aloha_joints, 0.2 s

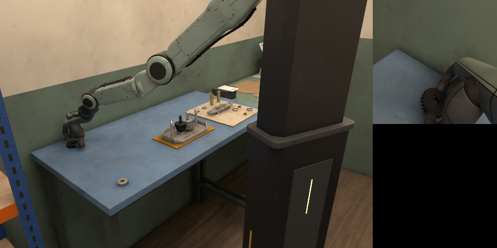R joints -44 42 30 -9 -35 28, 613 519 -8, -6 13 -99, 91 41 0, 30, tips 22 22 131, 22 90 132, 8 52 82, -13 48 73. Torso joints 778. Base. Camera -642 552 593, 83 -37 -40, -42 -91 -2
[-0.760, 0.729, 0.527, -0.158, -0.607, 0.481, 0.26, 0.022, 0.022, 0.131, 0.022, 0.090, 0.132, 0.008, 0.052, 0.082, -0.013, 0.048, 0.073, 0.778, 0.000, 0.000, 0.000]

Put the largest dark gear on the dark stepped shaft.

[-0.760, 0.729, 0.517, -0.163, -0.596, 0.484, 0.13, 0.022, 0.034, 0.129, 0.023, 0.078, 0.129, 0.008, 0.052, 0.079, -0.013, 0.049, 0.071, 0.778, 0.000, 0.000, -0.001]
